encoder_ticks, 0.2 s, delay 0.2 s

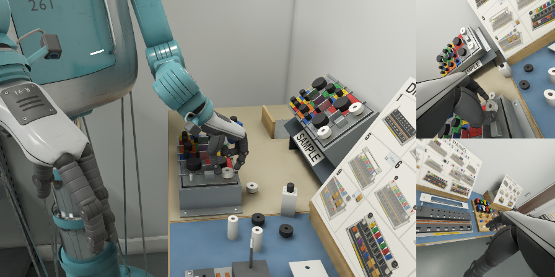R joints 31 26 -17 109 23 -93 23, 508 -254 272, 0 0 -100, 100 0 0, 96, tips 15 -12 123, 21 106 124, 4 106 125. L joints 19 4 -41 90 -23 -107 96, 414 149 92, 0 0 -100, -44 -90 0, 17, tips 15 -25 124, 15 -70 125, 6 -43 74. Torso joints 503. Base. Camera 814 -390 512, -57 68 -46, 77 64 -1
2398,2347,1858,3290,2304,989,2308,96,15,-12,123,21,106,124,4,106,125,2262,2092,1586,3074,1786,826,3136,17,15,-25,124,15,-70,125,6,-43,74,503,0,0,2048

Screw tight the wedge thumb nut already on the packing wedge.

2399,2347,1858,3290,2305,988,2308,96,15,-12,123,21,106,124,4,106,125,2275,2066,1596,3021,1779,806,3198,17,15,-25,124,15,-69,125,6,-43,74,503,0,0,2048
